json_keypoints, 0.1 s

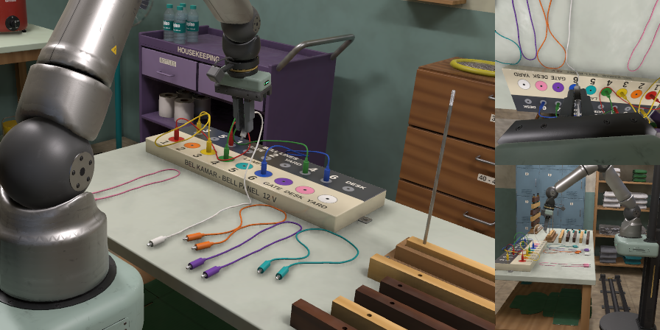R 600 166 173, 16 3 -99, -19 98 0, 11. Camera -323 -643 573, 70 60 -37, 67 -74 6
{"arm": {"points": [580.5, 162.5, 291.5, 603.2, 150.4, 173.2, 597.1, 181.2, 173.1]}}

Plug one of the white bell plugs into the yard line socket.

{"arm": {"points": [611.4, 156.7, 281.4, 651.1, 155.3, 167.7, 646.4, 175.1, 167.7]}}
